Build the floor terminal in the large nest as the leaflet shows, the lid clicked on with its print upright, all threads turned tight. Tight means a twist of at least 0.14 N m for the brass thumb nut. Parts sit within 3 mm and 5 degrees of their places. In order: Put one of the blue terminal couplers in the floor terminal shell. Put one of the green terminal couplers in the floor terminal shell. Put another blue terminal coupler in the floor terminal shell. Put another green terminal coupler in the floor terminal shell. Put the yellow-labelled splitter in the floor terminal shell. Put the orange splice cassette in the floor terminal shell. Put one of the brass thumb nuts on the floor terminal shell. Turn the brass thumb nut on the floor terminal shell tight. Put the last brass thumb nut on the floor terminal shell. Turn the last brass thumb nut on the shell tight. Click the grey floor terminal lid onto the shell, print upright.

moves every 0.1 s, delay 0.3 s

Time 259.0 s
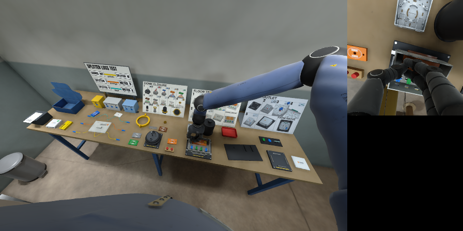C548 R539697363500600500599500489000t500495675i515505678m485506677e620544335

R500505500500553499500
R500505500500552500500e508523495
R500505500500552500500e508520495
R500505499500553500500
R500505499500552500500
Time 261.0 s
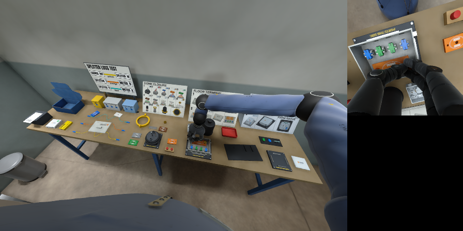C548 R540697363500600500419500558000t500495675i515505677m485506677e634578325

R496504498500550500500t500508497i500493498m500493498e501516495
R496504498500546500500t500505498i500495498m500495498e500514496
R497504498500530500500i500496498e501512496
R497504498500512500500t500504499i500497499m500496499e500507498
Rt500506498i500495498m500494498
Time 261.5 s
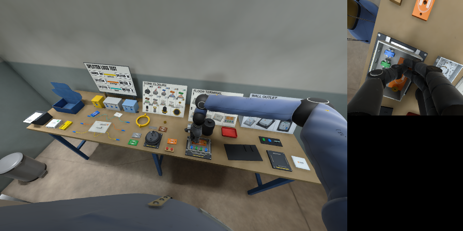C548 R540697362500600500495500600000t500495675i515504677m485506677e634584323

Rt500506497
R498503499t500505498i500495498m500494498
R498498499t500501499i500499499m500498499e501490502
R498492498500497500500t500493500i500506500m500505500e500477506
R498492499500481500500t500488501i500510501m500509501e501477505
R500494499500462500500i500510501m500509501e501483503
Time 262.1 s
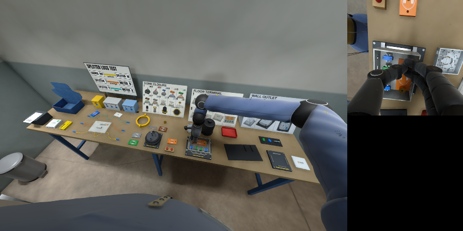C548 R539697362500600500513500599000t500495675i515505677m485506677e634586323

R501498499500453500500t500493501e501486502
R501499499500452500500
R500499500500452500500
R500499501499451500500e499487503
R499499501499451500500
